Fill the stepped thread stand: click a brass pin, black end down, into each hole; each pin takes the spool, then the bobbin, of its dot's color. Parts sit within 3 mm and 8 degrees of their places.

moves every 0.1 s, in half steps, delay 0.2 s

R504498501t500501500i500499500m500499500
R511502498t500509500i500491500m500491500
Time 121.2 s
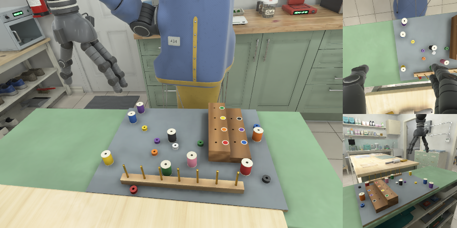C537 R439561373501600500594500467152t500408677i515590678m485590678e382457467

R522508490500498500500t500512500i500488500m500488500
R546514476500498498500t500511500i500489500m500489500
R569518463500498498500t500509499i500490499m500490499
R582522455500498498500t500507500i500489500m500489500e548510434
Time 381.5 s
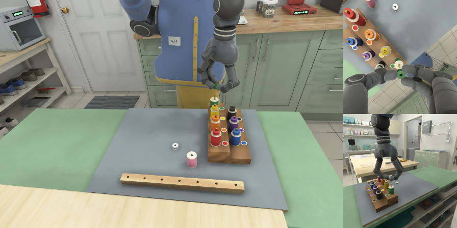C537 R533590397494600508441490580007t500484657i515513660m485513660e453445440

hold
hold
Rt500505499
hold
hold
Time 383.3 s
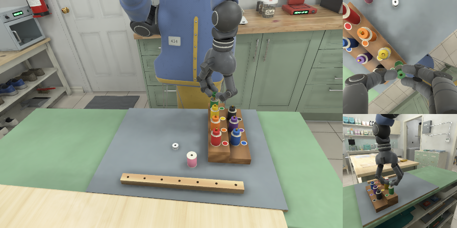C537 R532597396494600508441490580007t500484658i515513660m485513660e453450435

R504512503e504506493
R502504502e500502498
Re498502498
R502502502
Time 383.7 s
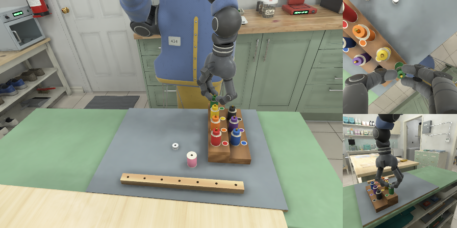C537 R532601396494600508441490580007t500484658i515513660m485513660e454451433

hold
hold
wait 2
R502498500
hold
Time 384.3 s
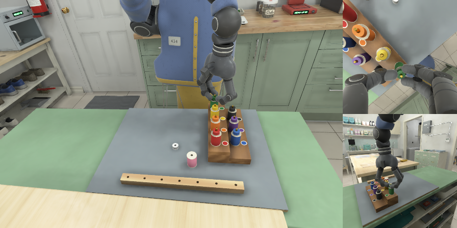C537 R532601396494600508441490580007t500484658i515513660m485513660e454451433

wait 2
Rt500504498i500495497m500495497
Rt500501499i500498499m500498499
Rt500499500i500501500m500501500
Rt500498500i500502500m500502500
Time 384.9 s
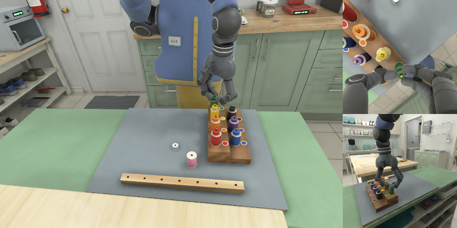C537 R532601396494600508441490580007t500484658i515513660m485513660e454451433

Rt500497500i500504500m500504500
Rt500496501i500504500m500504500
Rt500490501i500511500m500510500
Rt500489501i500508500m500508500
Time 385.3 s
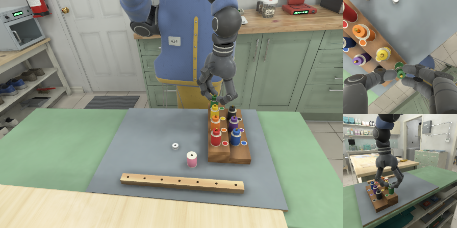C537 R532601396494600508441490580012t500481658i515516660m485516660e454451433

Rt500489501
Rt500498500
R502498502t500502500
R502488502t500504500
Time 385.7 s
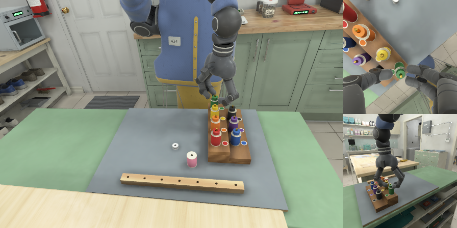C537 R532601396494600508441490580031t500470658i515524660m485524660e454451433

R502474502
R502452502
R502436500
R503424496e490468541
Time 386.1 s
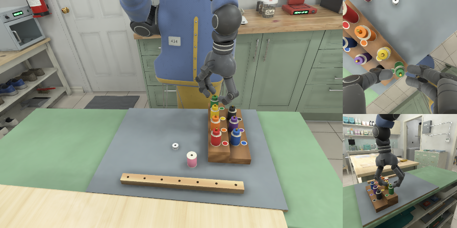C537 R532597396494600508441490580028t500474658i515525660m485524660e453448436

R505422495500500500500e496468542
R510426490e501472535
R511438486e507480526
R512448482e510486520
